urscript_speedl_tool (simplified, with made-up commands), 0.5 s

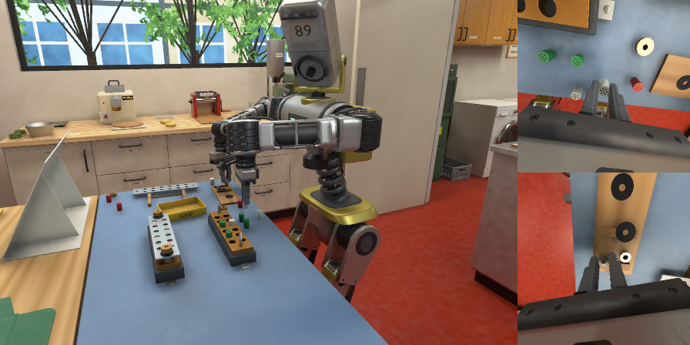R -141 468 1345, 6 99 -8, -78 0 -62, 17. L -50 457 1096, 0 100 0, -27 0 96, 17. Base. Camera 513, 0 31 95, 100 1 0

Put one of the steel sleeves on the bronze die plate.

right: speedl(in_tool([0.124, 0.132, -0.090, -0.04, -0.01, 0.32]), a=5)
right: rq_move(234)
left: speedl(in_tool([0.041, -0.138, -0.095, 0.00, 0.00, -0.02]), a=5)
left: rq_move(232)
set_base([0.000, 0.000, 0.000])
